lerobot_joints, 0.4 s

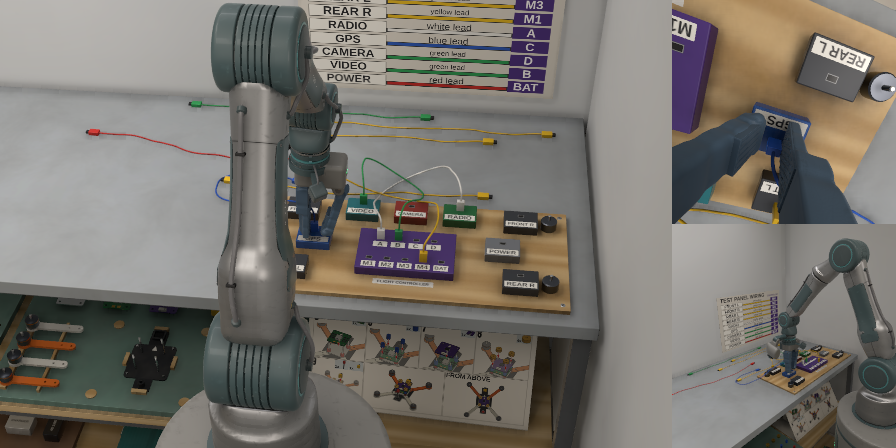R joints 23 16 123 4 42 -6, 423 -154 822, 0 5 -100, 33 94 4, 19. Torso joints 26. Base. Camera -881 94 1964, 74 -17 -65, -24 -97 -3
{"j1.pos": 22.8, "j2.pos": 16.3, "j3.pos": 123.3, "j4.pos": 3.7, "j5.pos": 41.5, "j6.pos": -6.0, "grip.pos": 21, "t1.pos": 26.3, "forward.pos": 0.0, "left.pos": 0.0, "turn_left.pos": 0.0}

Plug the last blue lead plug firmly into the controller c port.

{"j1.pos": 22.6, "j2.pos": 13.1, "j3.pos": 121.1, "j4.pos": 3.4, "j5.pos": 47.1, "j6.pos": -5.8, "grip.pos": 21, "t1.pos": 26.5, "forward.pos": 0.1, "left.pos": 0.0, "turn_left.pos": 0.0}
